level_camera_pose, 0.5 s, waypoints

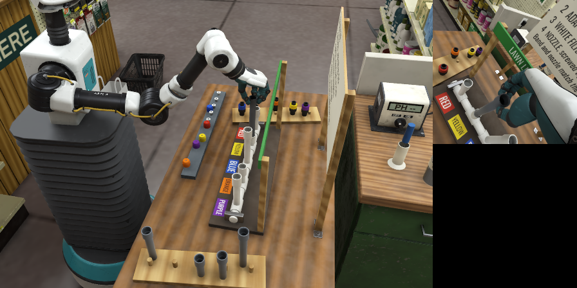R 92 672 985, 3 100 4, 96 -4 29, 17, tips 15 32 123, 25 65 125, 6 63 124, -10 43 56, -22 42 51. Base. Camera 906, -2 65 76, 100 3 0
R523668496503600504596496529017t500500500i500500500m500500500r500500500l500500500 B500500500

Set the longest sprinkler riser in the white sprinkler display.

R523671496501600503596498529002t505535483i496483494m499483493
